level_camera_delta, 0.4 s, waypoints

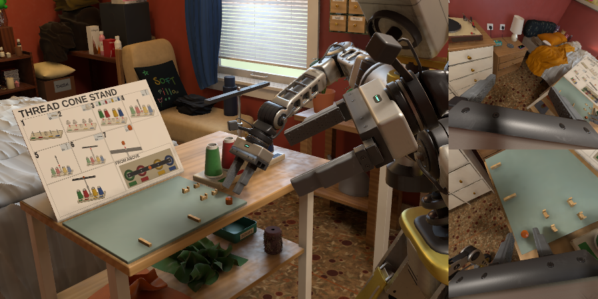R 1 553 1236, -52 78 -35, -55 1 84, 39. L 80 224 576, -88 46 10, 5 -12 99, 110. Base. Camera 1407, -1 34 94, 100 4 0

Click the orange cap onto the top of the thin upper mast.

R491527495500500500500 L500500500 B500500500
